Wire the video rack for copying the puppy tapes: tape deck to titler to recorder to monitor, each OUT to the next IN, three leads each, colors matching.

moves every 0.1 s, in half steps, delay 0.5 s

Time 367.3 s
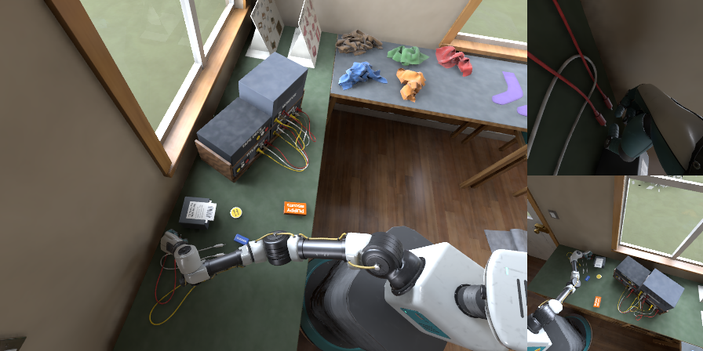C561 R418756314506582557400500509006t518532605i518562607m506543573r490540565l479539559e519717297

R504508501
R504506499
hold
hold
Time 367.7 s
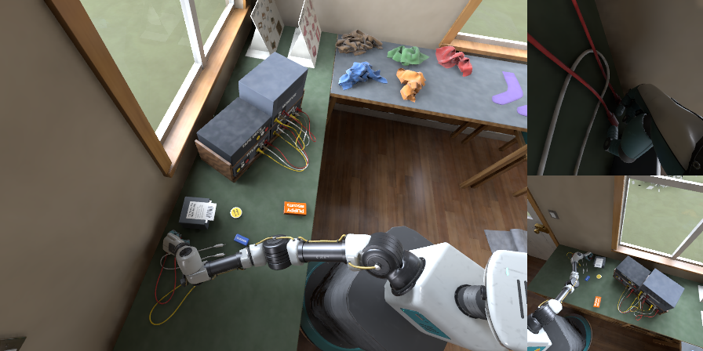C561 R418762315506582557401500511009t518530607i518564608m506543574r490540566l478539560e519717294

Rt500505500i500495500
hold
R506500500499500498500
Ri501495500
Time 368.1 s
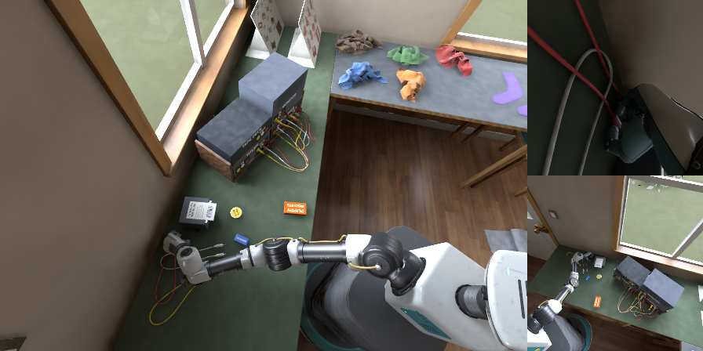C561 R418763315506582557401499511008t517530606i518564608m506543574r490540566l478539560e519717293

hold
Rt500498500i500500501
Rt501503497i501496497m500500498r500500499l501500499
Rt502509494i502491494m500500497r500500497l501500497
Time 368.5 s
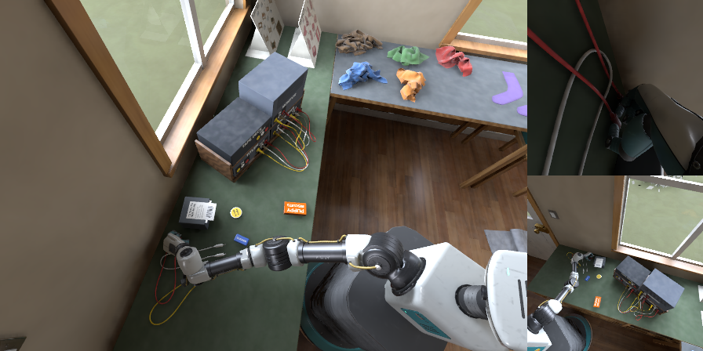C561 R418763315506582557401499511003t517534606i518561608m506543574r490540566l478539560e519717293

Rt502513492i502487492m500500497
Rt501512494i502488494m500500497r500500497
Rt501513493i502486493m500500497r500500497l500500498
Rm500500497l500500498
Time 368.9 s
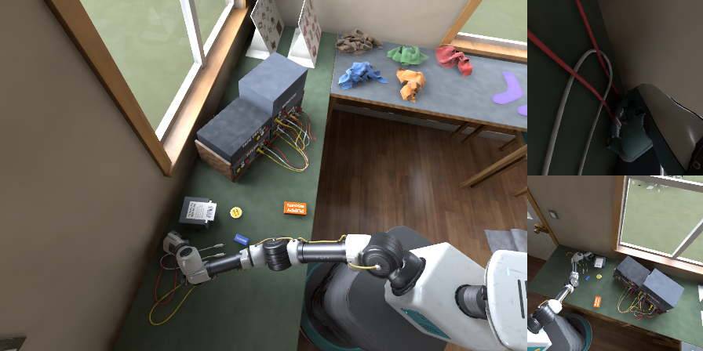C561 R418763315506582557401500511002t517534606i518559608m506543574r490540566l478539560e519717293

Rt502514493m500500497r500500497l500501498
Ri501486492m500500497r500501497l501501498
hold
Rm500500497r500501497l500501498
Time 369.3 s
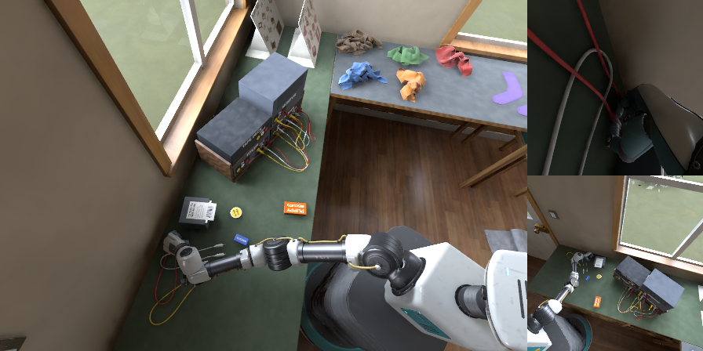C561 R418764315506582557401500511001t518535605i519558607m506543570r490540562l479539557e519717293

hold
R506496500503500503500
R506490498509500510500m500501498r499501499l500501499
R506478498516500520500
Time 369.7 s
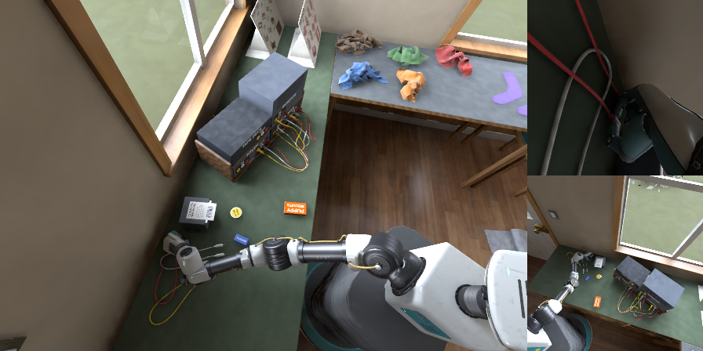C561 R418763315506582557401500511001t518535606i520558607m506543567r490541559l479540554e519717293

R505464496522498527500t501512493i502488493m500501499r500501499
R505456495524496533500t501508496i501492496m500501499r500501499l500500499
R505454495522492535500t501506497i500494497
R503452495519488538500t501507497i499492496
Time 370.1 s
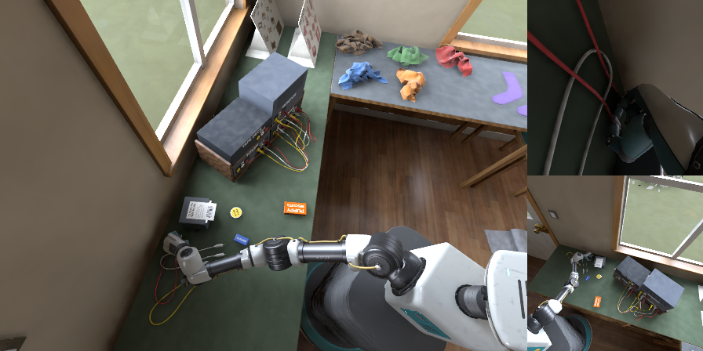C561 R418763315505581558401498511001t518535606i519558607m506543564r490541557l478541552e519718293

R503448497516486537500t501509495i500491494
R503444495515484537500t501511494i501489493m500500501
R503438495515482537500t501513493i502488493
R503430495512480536500t501508496i502492496
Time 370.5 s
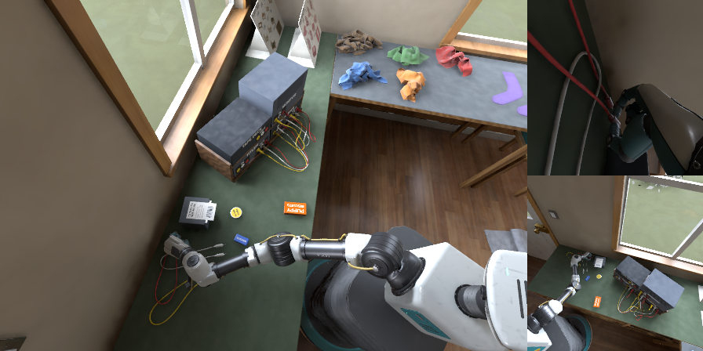C561 R418757315490572568402479508001t518535606i520558608m506545562r490543556l478542551e524723298

R502420493512478534500t501506497i501494497r500501500
R502410491511478532500
R501404489512480530500i501494496
R501398489512484528500t501507496i502493496
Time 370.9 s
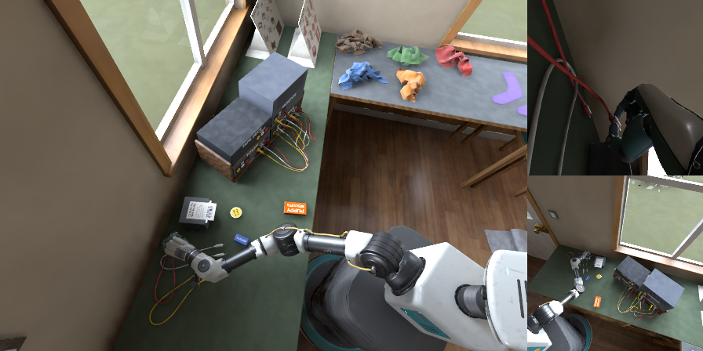C561 R417748314467559573410456495002t518535606i518558608m506545562r490543556l478542551e530726307

R501398489511490524500i501494497
R501398489510494520500t501507497
R501398489509500516500
R501396489508504514500
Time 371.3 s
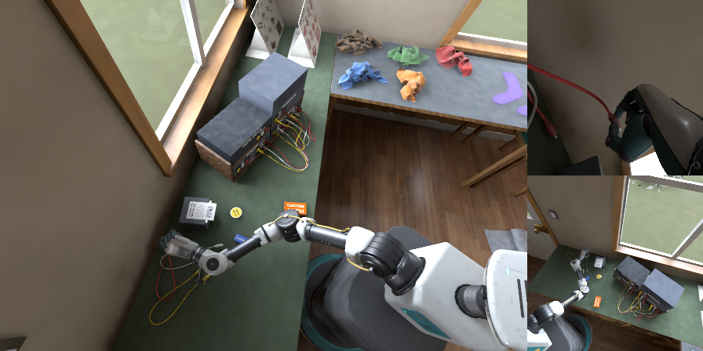C561 R416732312445544571424438479002t518534606i518558608m506545563r490543556l478542551e532722319

R499396490506506513500
R499396490504508513500
R500394492501508512500
R502396491496510509500
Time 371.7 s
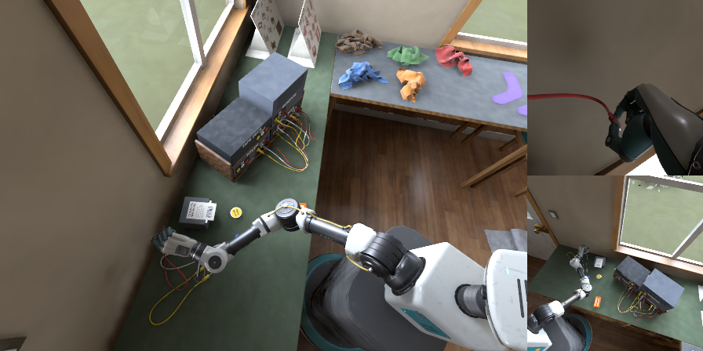C561 R415713310435530570436429470002t518534606i518557608m506545563r490543556l478542551e531714327

R501394489494510508500i501494496
R501394489493510506500i501493496
R502394491493510506500t501509495i502492495
R502394493491508507500t501511494i502490494
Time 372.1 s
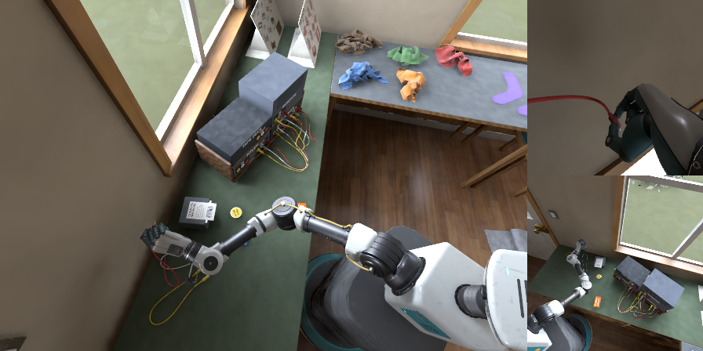C561 R414694308436522573441425470002t518534606i518557608m506545563r490543556l478542551e527708326

R502394493489506505500t501512493i502489493
R502392493489506505500t500507496i501493496m500500499
R503394495491504505500
R503394495491504505500t501509495i502492495
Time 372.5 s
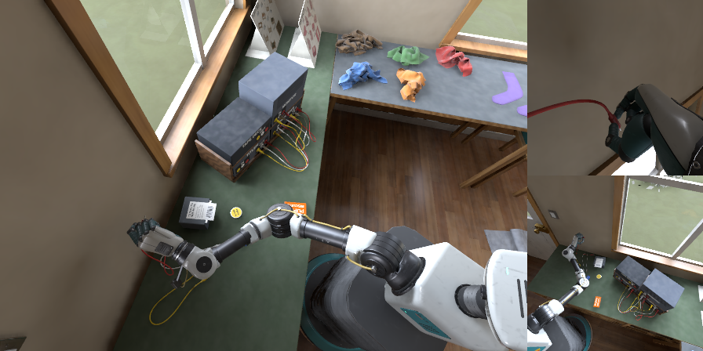C561 R414674306439522577442422477002t518534606i518557608m506545563r490543556l478542551e522707319

R503392497491502505500t501511494i502490494
R503394497491500505500t500507497i501494497
R504394499493500504500
R505394496493498506500t501507497
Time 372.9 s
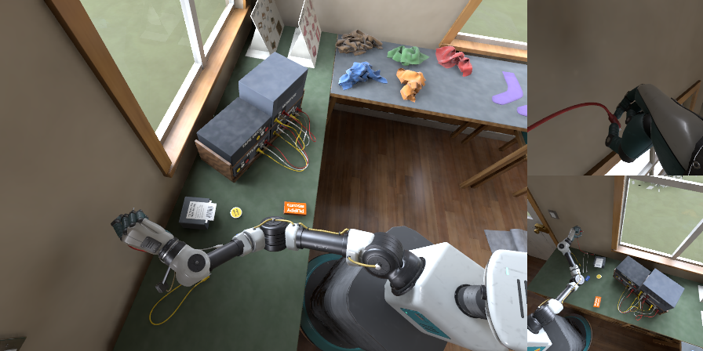C561 R414655305442526578444419485002t518534606i518557608m506545562r490543556l478542551e515705307

R508396490494496508500i501494496
R512400476494494508500i501493496
R517406462496492507500t502509496i502492495m500500501
R520416445498490507500t501511495i502490494
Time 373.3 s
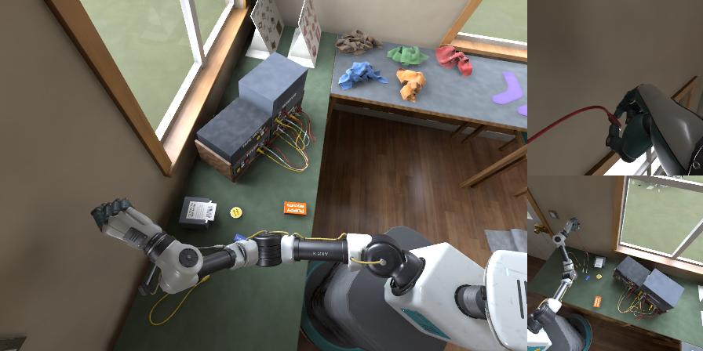C561 R413636305443529577445417491002t517534606i518557608m506545562r490543556l478542551e509697293

R524430431498490509500t501512493i502489493
R527446418500492506500t501507496i501493496
R530460413499492504500t501506497i501494496
R530472407498492501500
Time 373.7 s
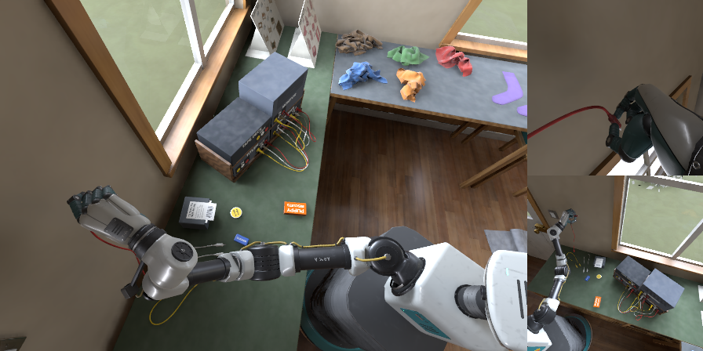C561 R414617302440530574449414493002t517534606i518557608m506545562r490543556l478542551e505685280

R532484406498492501500
R532490404498494499500
R532494406498494499500
R532496404495492497500
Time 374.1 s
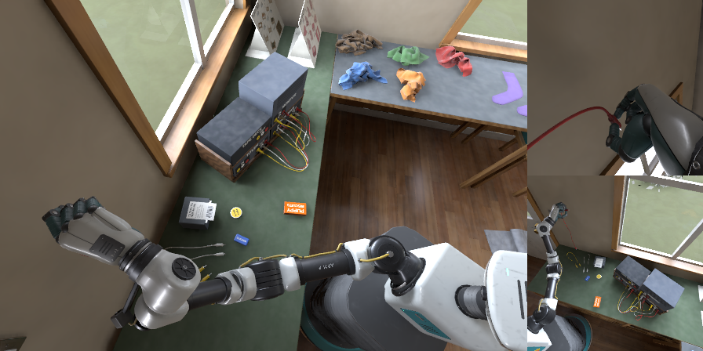C561 R418605288434528570453412491002t517534606i518557608m506545563r490543556l478542551e506676268

R532496406495490495500
R530496413495492495500
R527494424495494495500
R521496442495494495500
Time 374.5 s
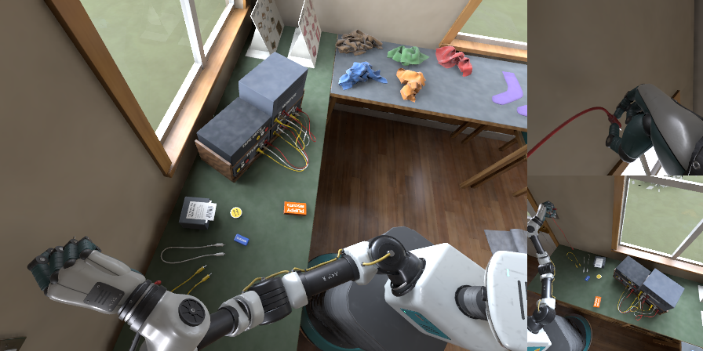C561 R423602269431529567453412490002t517534606i518557607m506545563r490543556l478542551e509674255

R517496458496496495500
R512496476
hold
hold
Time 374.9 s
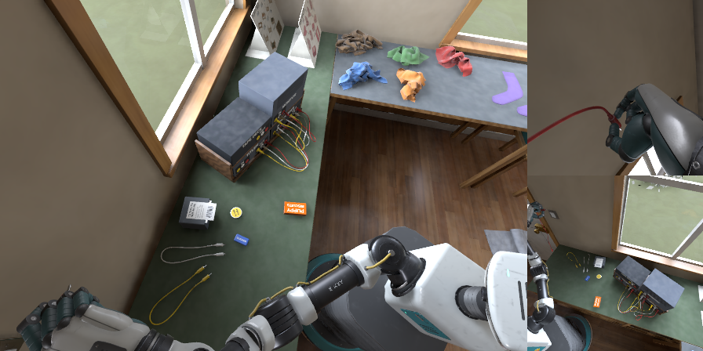C561 R428602252429533562451413490002t517534606i518557607m506545563r490543556l478542551e514672244

hold
hold
hold
hold
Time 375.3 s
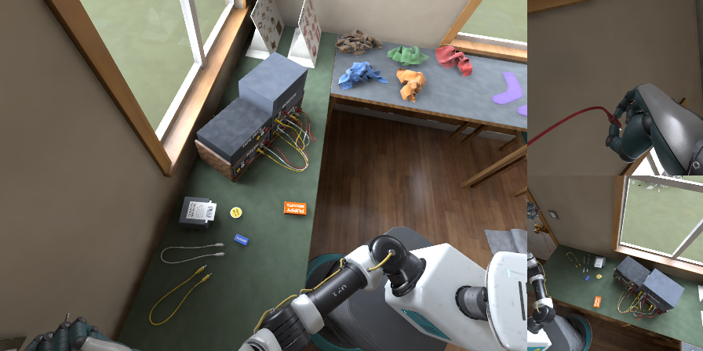C561 R430602244429537560449415491002t517534606i518557607m506545563r490543556l478542551e517670239

hold
hold
hold
hold
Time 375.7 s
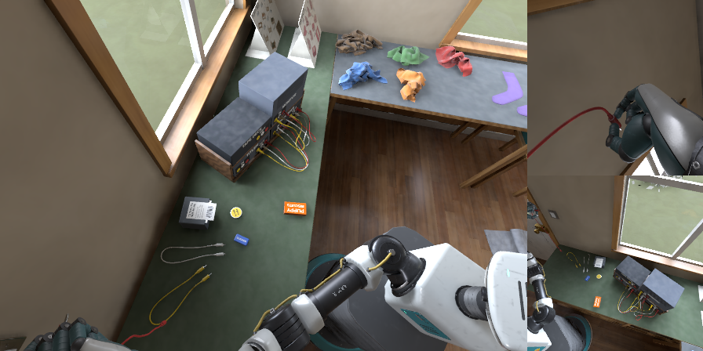C561 R430602244429537560449415491002t517534606i518557607m506545563r490543556l478542551e517670238

hold
hold
hold
hold
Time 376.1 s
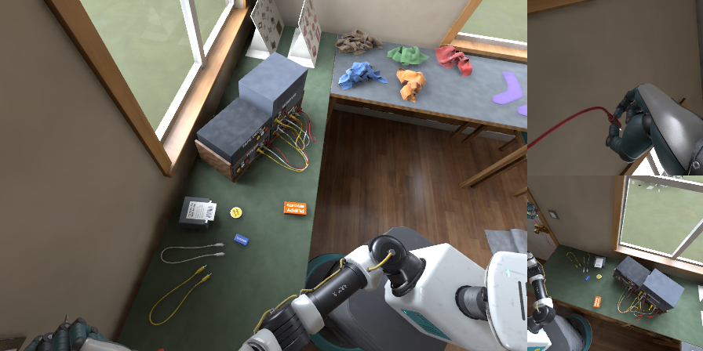C561 R430602244429536560449415491002t517534606i518557607m506545563r490543556l478542551e517670238

hold
hold
hold
hold
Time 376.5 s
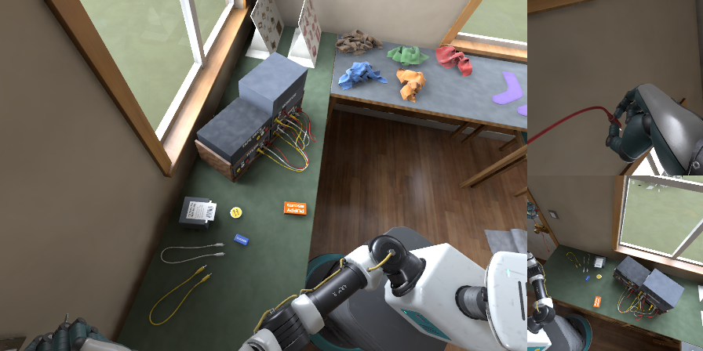C561 R430602244429536560449415491002t517534606i518557607m506545563r490543556l478542551e517670238

hold
hold
hold
hold
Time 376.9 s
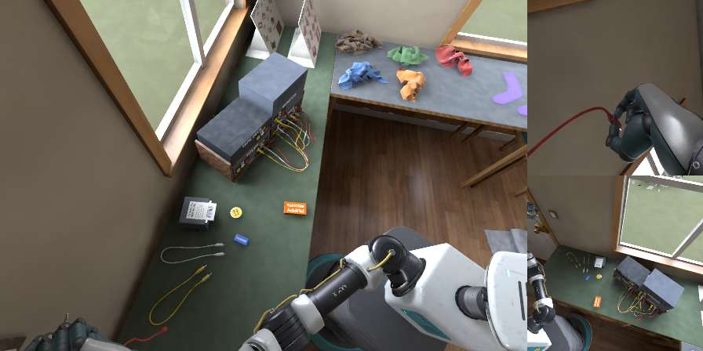C561 R430602244429536560449415491002t517534606i518557607m506545563r490543556l478542551e517670238

hold
hold
hold
hold
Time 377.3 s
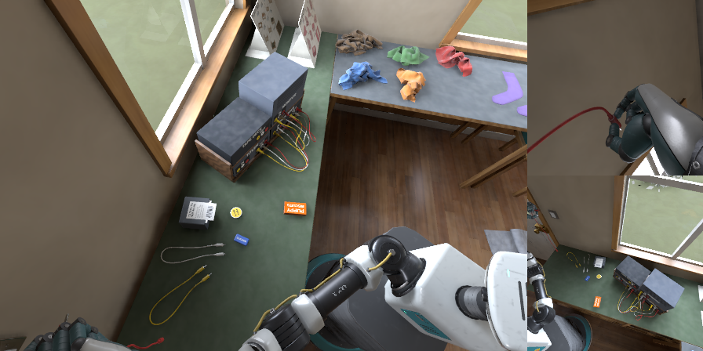C561 R430602244429536560449415491002t517534606i518557607m506545563r490543556l478542551e517670238

hold
hold
hold
hold
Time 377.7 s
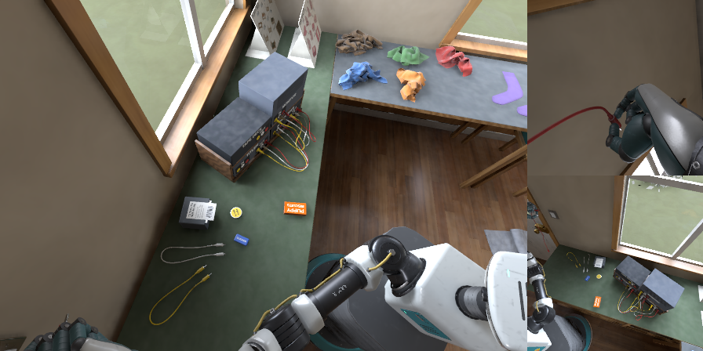C561 R430602244429536560449415491002t517534606i518557607m506545563r490543556l478542551e517670238

hold
hold
R504490501
R507476502e502480506
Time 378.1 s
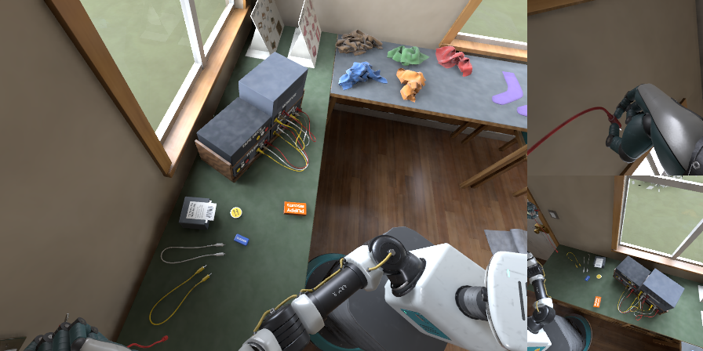C561 R430602244429536560449415491002t517534606i518557607m506545563r490543556l478542551e517670238

R507458504498500501500e505460509
R510440506e509442510
R507438502e509436510
R504442499e509438510
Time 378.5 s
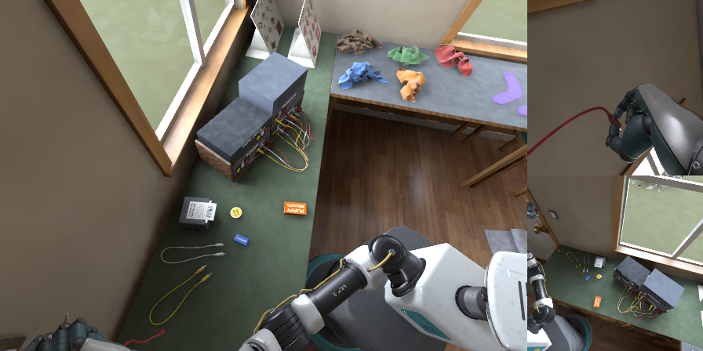C561 R430602244429537560449415491002t517534606i518557607m506545563r490543556l478542551e517670238

R501446498e507442510
R501456498e507452509
R502462499e505460509
R504462499e505460509
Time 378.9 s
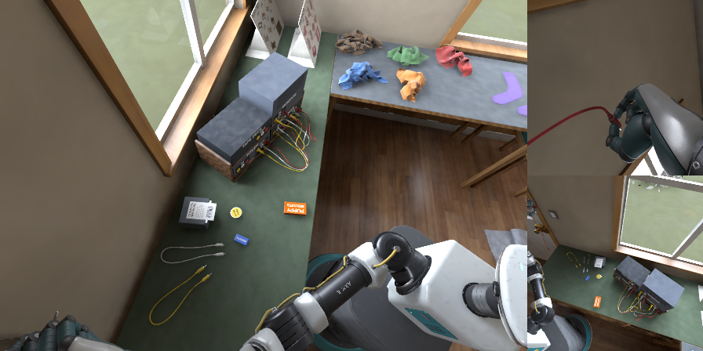C561 R431594245428537559449414492002t517534606i518557607m506545563r490543556l478542551e518663239

R503456497e505452509
R503458497e505454509
R501470498e505468509
R501488498
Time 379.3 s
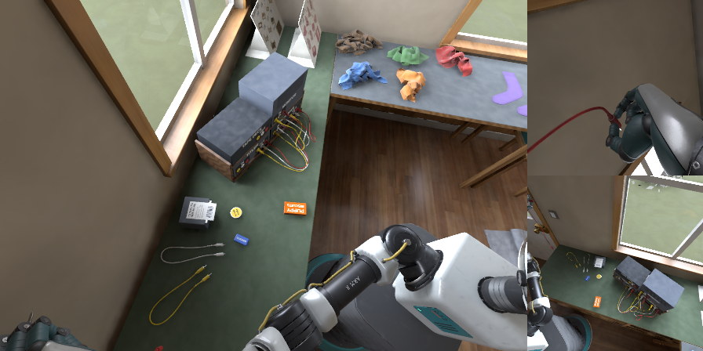C561 R431585245429537559449414492002t517534606i518557607m506545563r490543556l478542551e520651240

R501498498502500499500
hold
hold
hold
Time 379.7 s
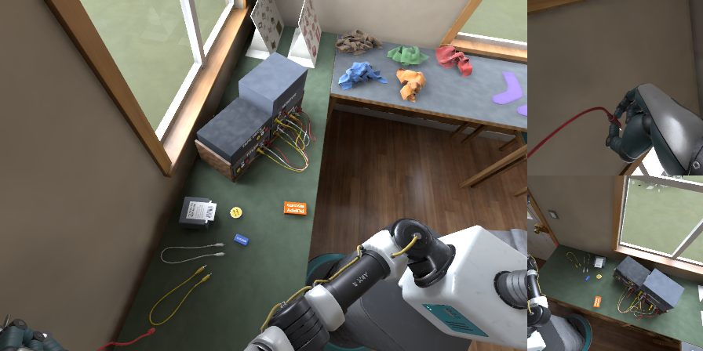C561 R431578244428537559449414492002t517534606i518557607m506545563r490543556l478542551e521642242

R507492502
B500504494
B500513481
B499524464
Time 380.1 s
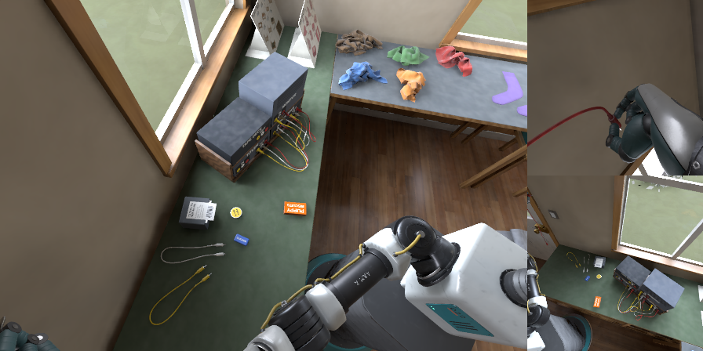C561 R430578244429537560449415491002t517534606i518557607m506545563r490543556l478542551e521641242

B499535449
B500543438
B501548431
B501550427
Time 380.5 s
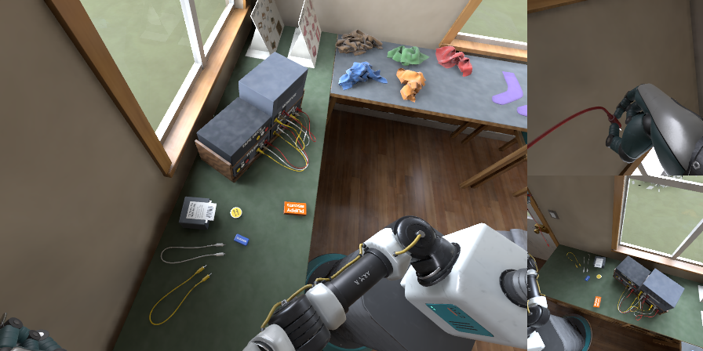C561 R430578246429537560448415492002t517534606i518557607m506545563r490543556l478542551e522641242

B500547431
B500542438
B500534449
B500524464
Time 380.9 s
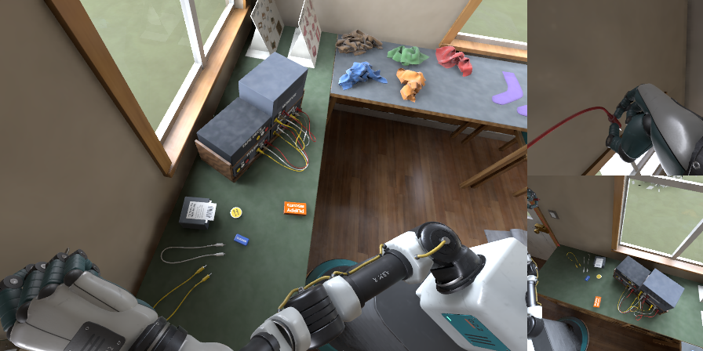C561 R442577265439536570448414499002t517534606i518557607m506545563r490543556l478542551e530641247

B500513481
hold
hold
hold
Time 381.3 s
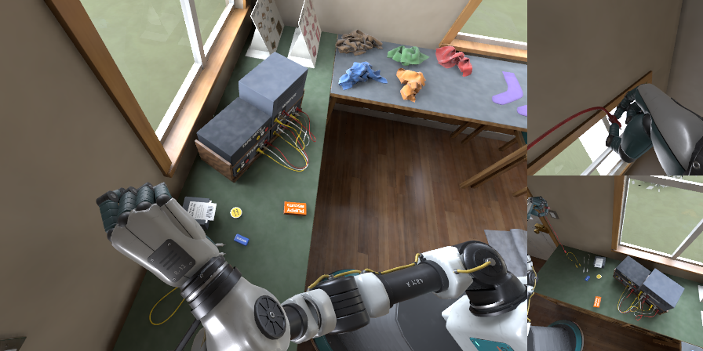C561 R460577287454536581449415509002t517534606i518557607m506545563r490543556l478542551e543641253

hold
hold
hold
hold
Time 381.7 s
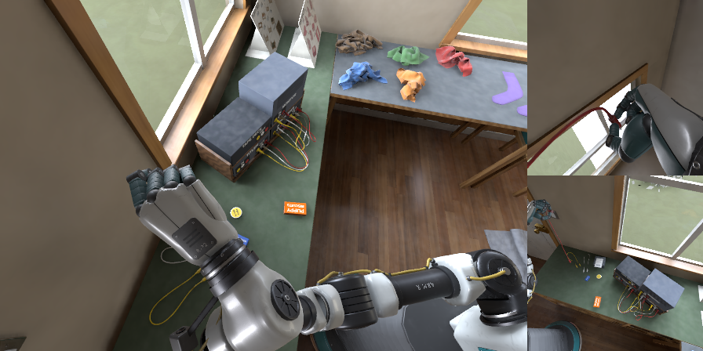C561 R464577292458537583449415512002t517534606i518557607m506545563r490543556l478542551e547641255

hold
hold
hold
hold
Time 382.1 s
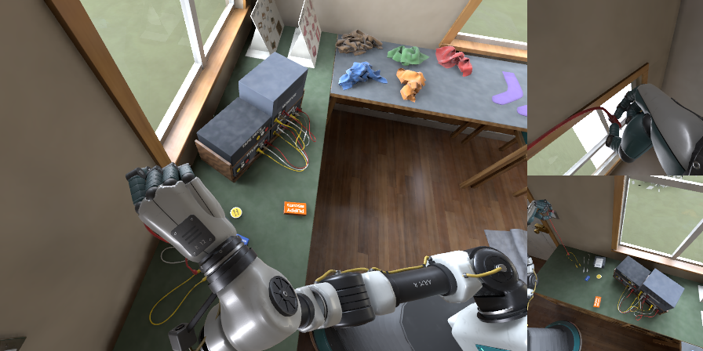C561 R464577292458537583449415512002t517534606i518557607m506545563r490543556l478542551e547641254

E512504
E538512
E573523
E604534
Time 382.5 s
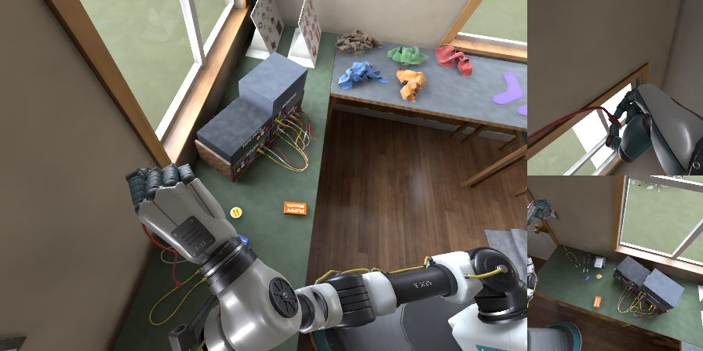C561 R464578292458537583449415512002t517534606i518557607m506545563r490543556l478542551e547641255

E621539
E618539
E596531
E562520
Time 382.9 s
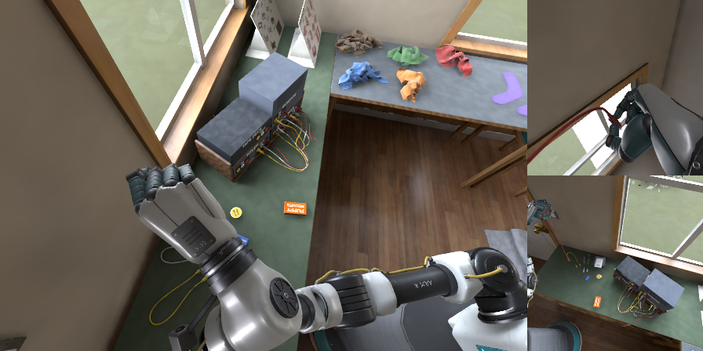C561 R464577292458537583449415512002t517534606i518557607m506545563r490543556l478542551e547641254

hold
hold
hold
hold
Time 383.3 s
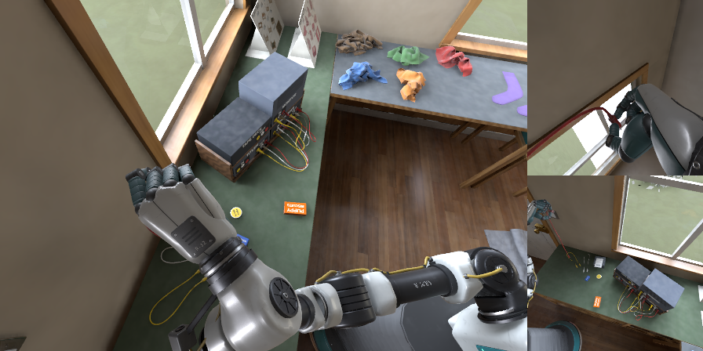C561 R464577292458537583449415512002t517534606i518557607m506545563r490543556l478542551e547641254

hold
hold
hold
hold
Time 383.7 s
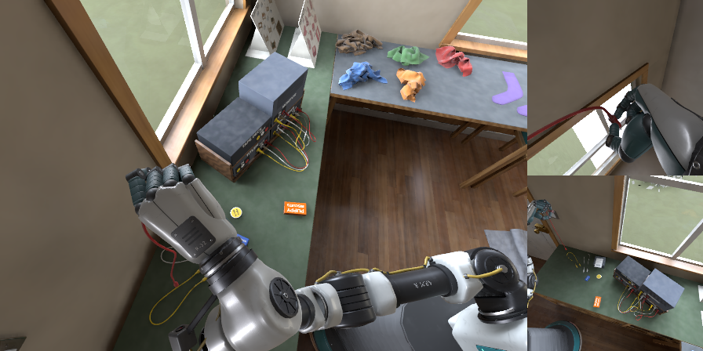C561 R464577292458537583449415512002t517534606i518557607m506545563r490543556l478542551e547641254

hold
hold
hold
hold
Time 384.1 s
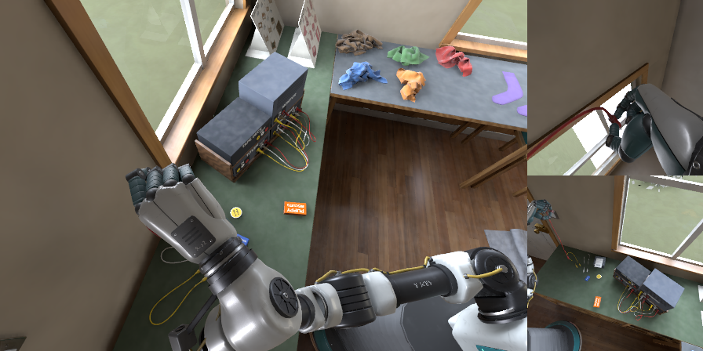C561 R464577292458537583449415512002t517534606i518557607m506545563r490543556l478542551e547641254

hold
hold
hold
hold
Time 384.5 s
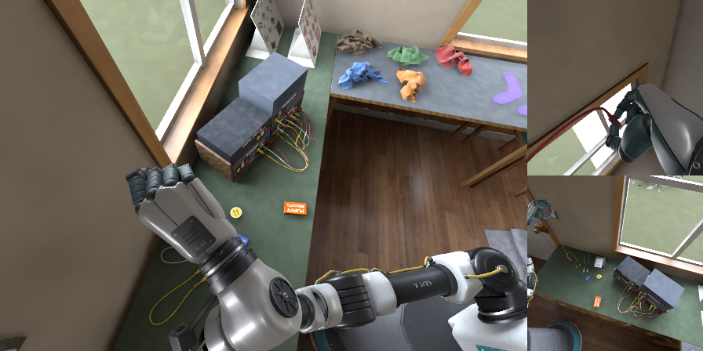C561 R464577292458537583449415512002t517534606i518557607m506545563r490543556l478542551e547641254

hold
hold
hold
hold
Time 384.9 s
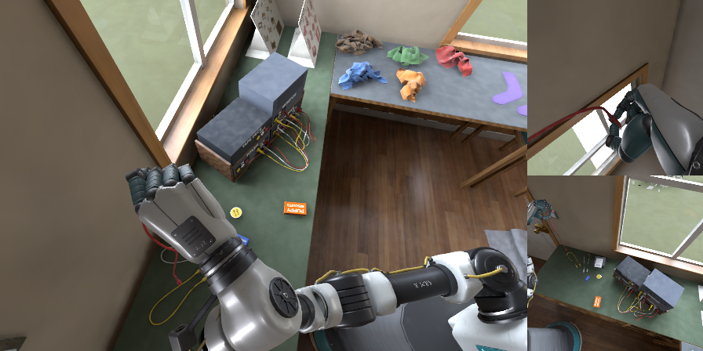C561 R464577292458537583449415512002t517534606i518557607m506545563r490543556l478542551e547641254

hold
hold
hold
hold
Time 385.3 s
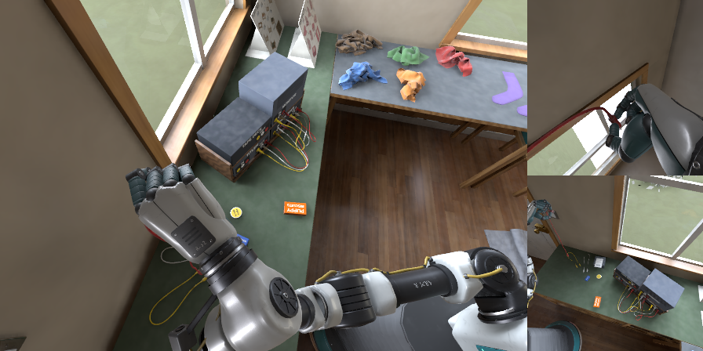C561 R464577292458537583449415512002t517534606i518557607m506545563r490543556l478542551e547641254

hold
hold
hold
hold
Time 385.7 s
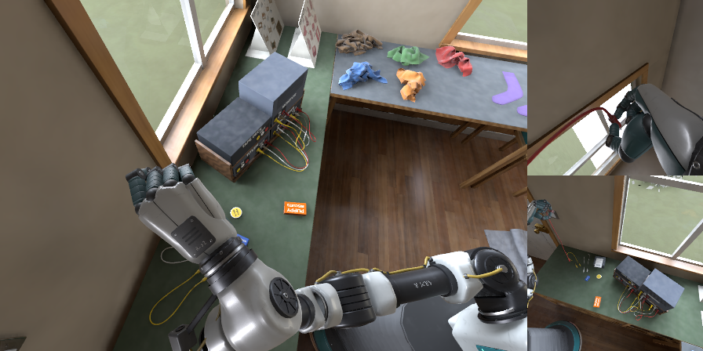C561 R464577292458537583449415512002t517534606i518557607m506545563r490543556l478542551e547641254

R503512480498498498500
R499530458498496496500
R494554430496494494500
R491568416496496492500
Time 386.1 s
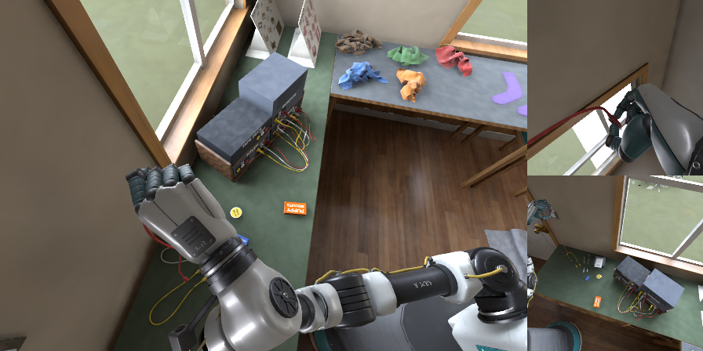C561 R464577292458537583449415512002t517534606i518557607m506545563r490543556l478542551e547641254

R491576406498498490500
R491576406502500490500
R491576406504498492500
R491578406504496494500
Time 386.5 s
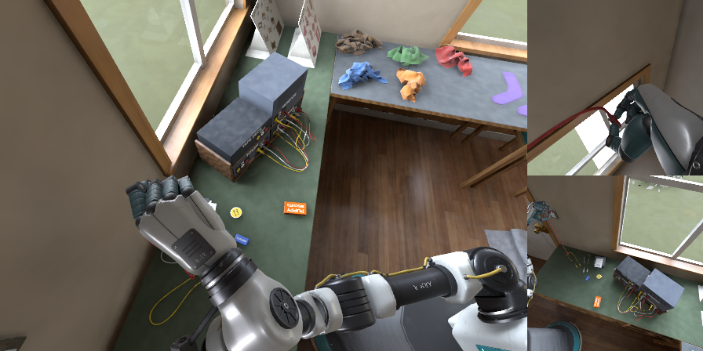C561 R463581287457538582448416512002t517534606i518557607m506545563r490543556l478542551e547643253

R495582410504492494500
R501588418504488492500
R516596440500488490500
R531602465498492490500
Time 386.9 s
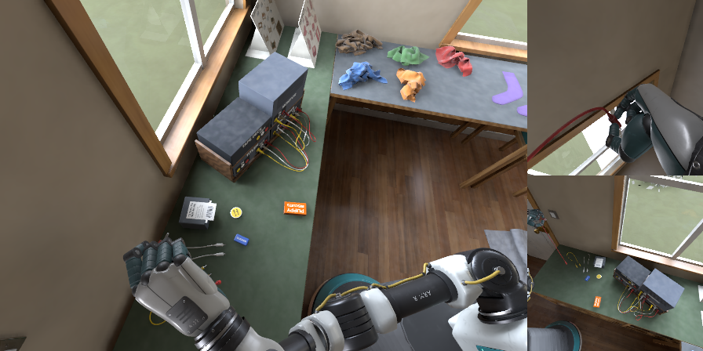C561 R461596270458541581442419511002t517534606i518557607m506545563r490543556l478542551e550650244

R548596506496500492500
R561586538494504494500
R568572566494506494500t501507496i501493496
R570564576494508494500t501509495i501492495
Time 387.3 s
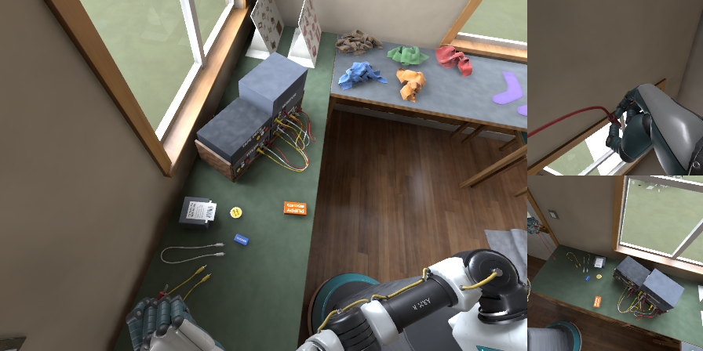C561 R460613253455540580438421505002t517534606i518557607m506545563r490543556l478542551e554660237

R569558580494510492500t501511495i502490495
R569558578494512488500t501512494i502489494
R569558578493516484500t502514493i503488493
R570560576493520482500t502515492i503486491
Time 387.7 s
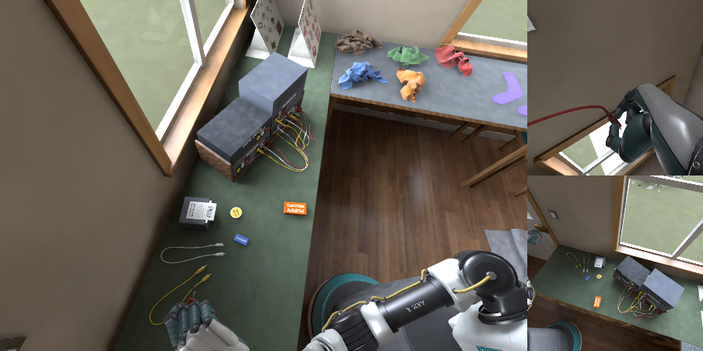C561 R468632255456545578434425507002t517534606i518557607m506545563r490543556l478542551e560678237

R570560576491524482500
R568562574489524480500t502515491i501485490
R570564572489526480500
R568568568489526482500
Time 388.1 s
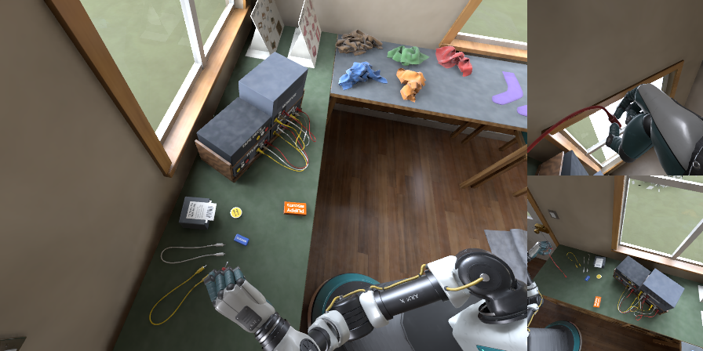C561 R483646273466551579430431515002t517535606i519558608m506545563r490543556l478542551e567696248

R570572566489524484500
R566574564490520486500
R564582560490516486500
R558588554492510488500
